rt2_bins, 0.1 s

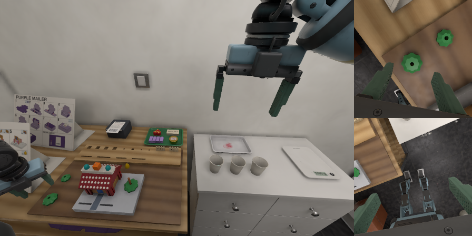R 426 -73 441, 0 0 -100, 0 -100 0, 110. L 295 576 100, 10 14 -99, 80 -59 0, 62. Base. Camera 141 19 579, 82 18 -54, 21 -98 0

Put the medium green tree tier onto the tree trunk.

0 128 128 128 128 128 128 0 128 128 119 128 128 128 112 128 128 128
